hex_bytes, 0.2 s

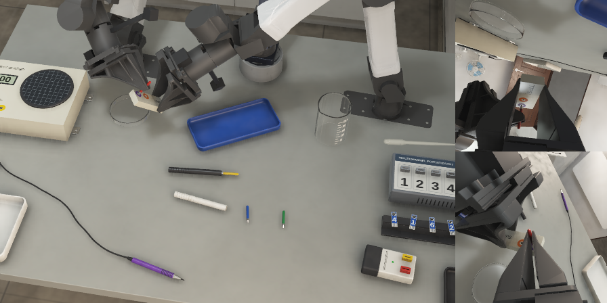R -168 1066 1036, 41 58 -70, -38 -59 -71, 5. L -143 1127 1045, -84 44 -32, 40 11 -91, 31. Camera 1217, 0 78 63, 100 0 0

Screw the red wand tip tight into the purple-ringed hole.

8027FC7FA799810816BD681379081075F80763EB83
